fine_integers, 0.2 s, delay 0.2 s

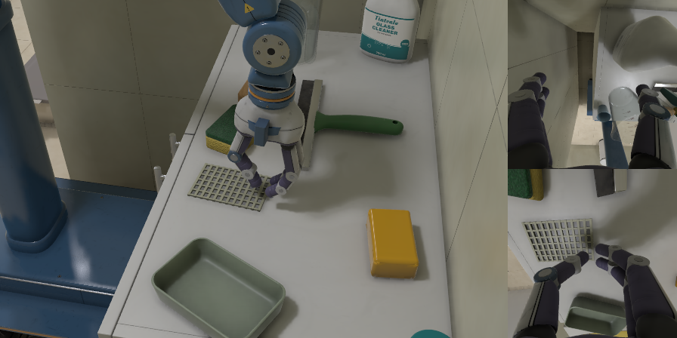R 542 -330 40, -4 1 -100, 99 -13 -4, 9, tips 0 -14 145, 12 12 146, -12 12 146. L 659 225 180, 0 0 -100, 0 -100 0, 126, tips 0 75 145, 12 -74 147, -12 -74 147. Camera 637 -953 615, -13 74 -66, 98 18 0
54168,-32988,3986,-23382,-20475,440,891,0,-1361,14516,1151,1241,14649,-1151,1239,14648,65865,22479,17980,31410,-13,-60,12610,0,7516,14544,1152,-7409,14653,-1152,-7409,14653

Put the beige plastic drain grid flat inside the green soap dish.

54140,-31697,2506,-23372,-20493,420,941,0,-1327,14504,1151,1271,14660,-1151,1271,14660,65886,22479,17980,31409,-12,-30,12610,0,7515,14544,1152,-7409,14653,-1151,-7409,14653
